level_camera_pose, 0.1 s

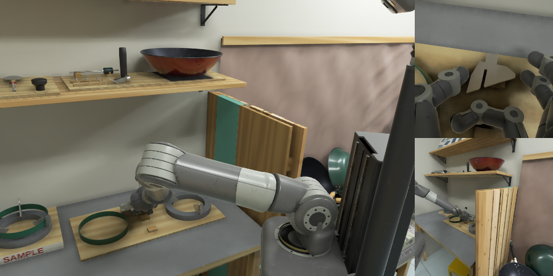R -279 777 1213, -46 64 62, 81 2 59, 78, tips 0 -35 175, 30 71 178, 0 66 178, -30 -25 119. Base. Camera 809, 1 35 94, 100 -4 0
R430694553454564562581502559078t500500500i500500500m500500500r500500500 B500500500

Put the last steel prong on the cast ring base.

R430695553454564562581502559078t500499500
